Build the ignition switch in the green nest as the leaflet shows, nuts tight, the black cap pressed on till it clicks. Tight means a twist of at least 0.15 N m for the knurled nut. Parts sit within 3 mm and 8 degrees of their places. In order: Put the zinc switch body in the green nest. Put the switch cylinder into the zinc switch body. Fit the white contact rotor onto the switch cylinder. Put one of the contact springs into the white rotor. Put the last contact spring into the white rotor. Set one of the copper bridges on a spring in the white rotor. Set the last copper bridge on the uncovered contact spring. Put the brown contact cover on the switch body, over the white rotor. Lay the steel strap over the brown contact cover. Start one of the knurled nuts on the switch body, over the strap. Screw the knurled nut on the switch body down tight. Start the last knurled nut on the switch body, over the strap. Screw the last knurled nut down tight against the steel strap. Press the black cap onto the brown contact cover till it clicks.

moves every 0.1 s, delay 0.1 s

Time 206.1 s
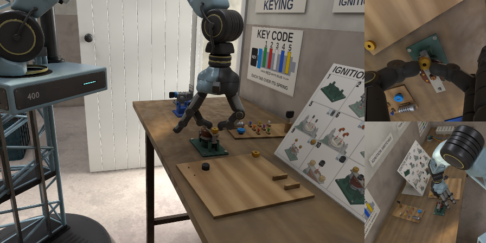C519 R527574452500600500402500520014t500480659i530602674m500516661r470595676e462422499

R500500500500497500500m500501500r500501500
R500500500500493500500t500499500
R500500499500485500500t500498500i500499501m500502500
R500500499501475500500t500496500i500503498m500504500r500505497
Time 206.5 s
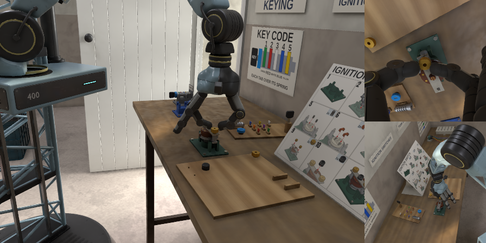C519 R527574452500600500401500513015t500479659i530602674m500517661r470596676e462422498

R500500499501463500500t500496500i500504498m500505500
R500500499501454500500i500507496r500509495
R500500499500449500500t500499499m500502499r500515491
R500500499500448500500i500511492r500516490
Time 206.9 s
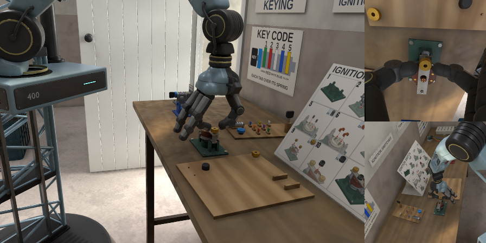C519 R527574452500600500406500466023t500476659i530605672m500522661r470601673e461420491

R500499500501449500500i500515488r500515489
R500499500501449500500t500501500r500512491
R500500499501449500500i500512491r500509493
R500500500501449500500
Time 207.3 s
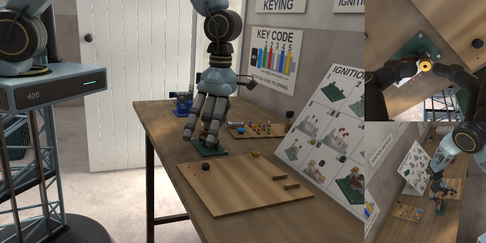C519 R528574451500600500465500407023t500476658i530616665m500522660r470621660e459417481

R500500499501449500500i500508493
R500499500501449500500i500504496
R500499500501449500500
R500500500501449500500i500501499
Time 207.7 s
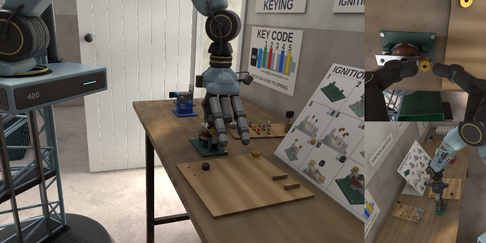C519 R528574451500600500529500404023t500476658i530624658m500522660r470624657e458415471

R501500500501450500500
R501500500501450500500
R500499500501449500500
R499500500501449500500
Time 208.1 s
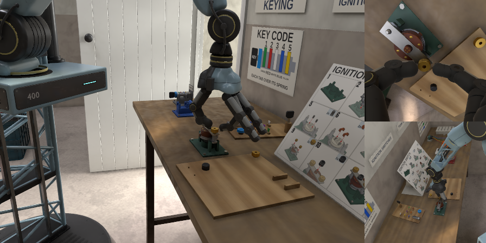C519 R528574451500600500591500458023t500476658i530625657m500522660r470624657e457415462

R499500500501449500500
R500500500501453500500
R500499500500470500500
R500500500500489500500
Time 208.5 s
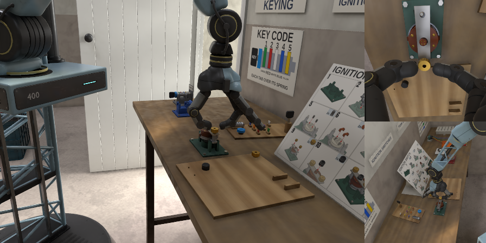C519 R528574451500600500596500527023t500476658i530625657m500522660r470624657e456415452

hold
hold
R500500499501501500500t500502500m500498500
R500500499501502500500t500505500m500495500
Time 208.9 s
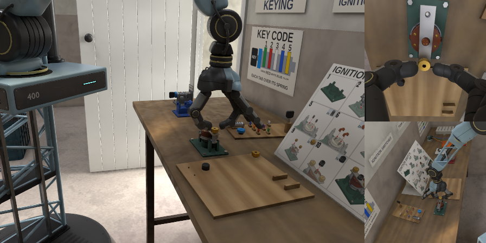C519 R528574451500600500595500531023t500476658i530625657m500522660r470624657e456415451

R500500498500505500500
R500500499500508500500t500504500m500495500
R500500500500516500500t500498500m500495500
R500500500500525500500t500499500m500499500
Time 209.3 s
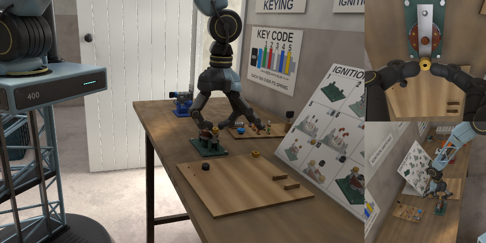C519 R528574451500600500597500525015t500480658i530625657m500518660r470624657e456415451

R500500501499536500500t500504497i500496503m500492496r500498501
R499500500499544500500t500511494i500493506m500485491r500495504
R500500499499548500500i500493506m500484491r500493506
R500500499499549500500t500513494i500492506m500482490r500492506
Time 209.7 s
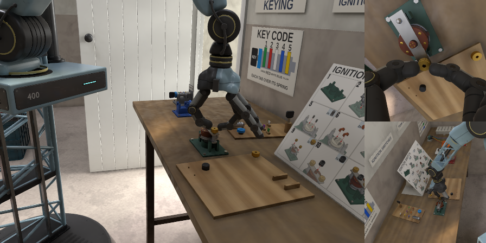C519 R528574451500600500595500467014t500479658i530620660m500516660r470621660e456415458

R500500500499549500500t500513493i500492506m500481489r500492506
R500500501499548500500t500514492i500492506r500492506
R500500500500541499500t500514492i500492505m500480488r500492505
R500500500500533499500i500492505m500479488r500492505
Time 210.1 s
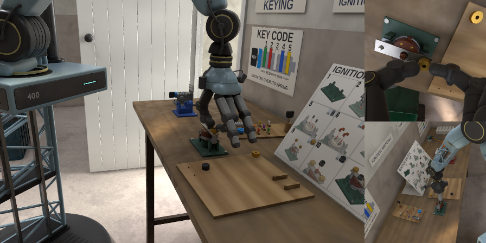C519 R528574451500600500551500414014t500479659i530612667m500516660r470612667e458415467

R499500499499529500500t500515491i500492505m500478487r500492505
R500501500499529500500i500492505r500492505
R500501500499529500500i500492504m500478486r500492504
R499501500500529500500
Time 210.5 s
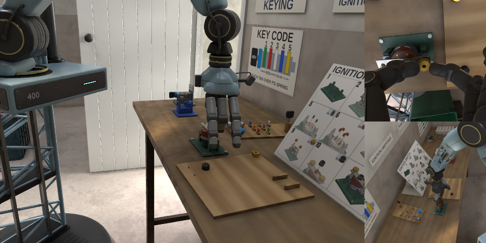C519 R528574451501600500510500400014t500479659i530602673m500516660r470602673e458415472

R499501500500528500500
R499501501500528500500i500496501r500496502
R500501501499529500500
R500501501499529501500
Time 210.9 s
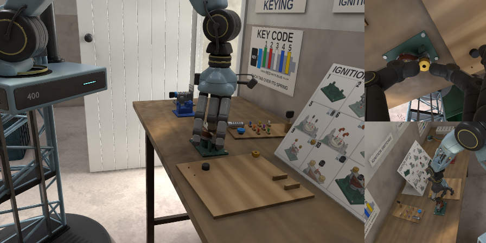C519 R527574451501600500469500405014t500479659i530596675m500516660r470597675e459416477

R500501501499529500500
R501501500500529500500
R500500500500529500500
R501500500500527500500
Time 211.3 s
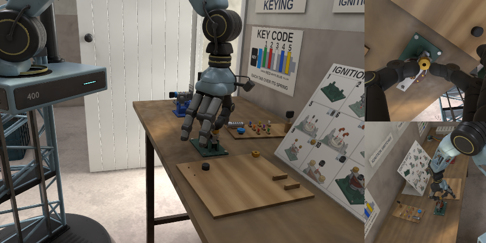C519 R527574451500600500437500423014t500479659i530594676m500516660r470595677e460417483

R500500501499517500500
hold
hold
hold
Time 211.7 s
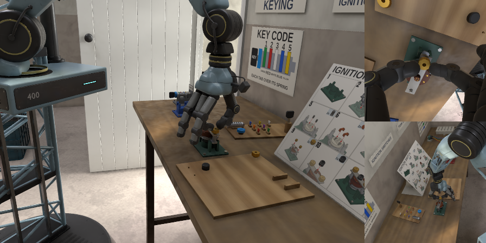C519 R527574451500600499419500441014t500479659i530594676m500516660r470595677e460418487

R500500500500512500500
R500500501500523500500
R500500501500528500500
R500500501500529500500
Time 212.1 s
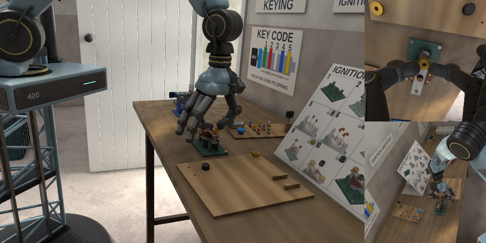C519 R527574451500600500409500459014t500479659i530594676m500516660r470595677e461419489

R500500500500529500500
R500500500499529500500
R500500500499529500500
R500500500500527500500t500516489m500478487
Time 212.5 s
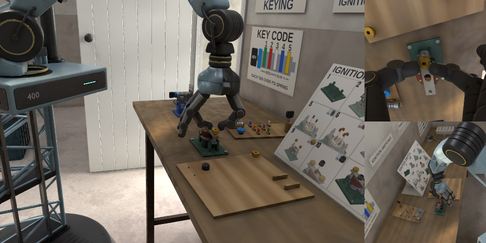C519 R527574452500600500400500501013t500479659i530594676m500516660r470595677e462421495

R500500500500517500500
R500500499
hold
hold
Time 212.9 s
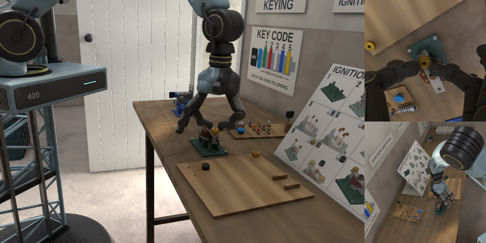C519 R528574452500600500402500521014t500479659i530594676m500516660r470595677e462423499

hold
Rt500513492m500482491
R500500499500499500500t500505498m500494498
R500499499500497500500t500499500m500500501
R500500499500493500500m500501500
R500500500500484500500t500498500
